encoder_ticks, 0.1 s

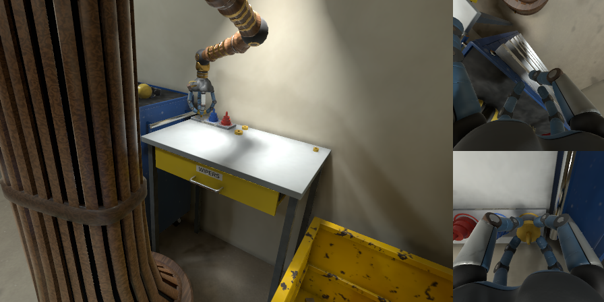R joints 17 73 -104 70 78 -71 27, 747 -21 919, 0 0 -100, 86 50 0, 47, tips 0 -28 178, 28 0 178, 0 38 178, -39 0 178. L joints 86 78 -115 141 63 -85 51, 398 339 1033, 0 0 -100, -99 14 0, 20, tips 0 14 179, 140 0 161, 0 -26 179, -45 0 179. Torso joints 510. Base. Camera -623 -560 1342, 88 24 -41, 30 -95 8
2240,2876,863,2842,2933,1238,2354,47,0,-28,178,28,0,178,0,38,178,-39,0,178,3022,2930,742,3649,2760,1086,2631,20,0,14,179,140,0,161,0,-26,179,-45,0,179,510,0,0,2048

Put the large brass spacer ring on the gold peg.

2239,2872,862,2839,2929,1241,2353,32,1,-19,174,16,-1,173,0,26,173,-25,-1,172,3022,2930,742,3650,2760,1086,2631,20,0,14,179,140,0,161,0,-25,179,-45,0,180,510,0,0,2048
